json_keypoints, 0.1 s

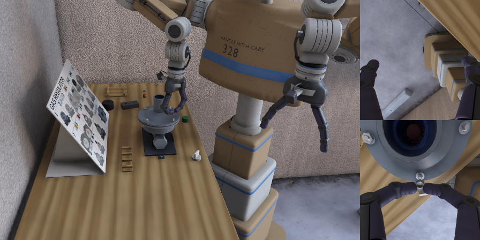R 272 -168 151, 1 0 -100, -100 9 -1, 7, tips 0 -12 130, 0 12 130. L 398 294 321, 0 0 -100, 0 -100 0, 126, tips 0 75 146, 0 -74 147. Base. Camera 1083 472 714, -69 -52 -49, -62 78 5
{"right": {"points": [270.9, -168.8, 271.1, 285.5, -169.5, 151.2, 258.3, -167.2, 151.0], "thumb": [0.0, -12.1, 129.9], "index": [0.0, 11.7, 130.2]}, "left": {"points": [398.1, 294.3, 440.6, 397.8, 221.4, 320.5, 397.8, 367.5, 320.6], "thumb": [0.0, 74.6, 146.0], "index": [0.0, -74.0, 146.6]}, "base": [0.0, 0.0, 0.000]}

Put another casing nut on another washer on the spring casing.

{"right": {"points": [271.1, -170.9, 270.0, 282.0, -168.3, 150.1, 262.1, -166.5, 150.0], "thumb": [0.0, -7.5, 127.4], "index": [0.0, 4.6, 126.7]}, "left": {"points": [398.0, 294.4, 440.6, 397.7, 221.4, 320.6, 397.7, 367.5, 320.7]}, "base": [-0.1, -0.1, 0.000]}
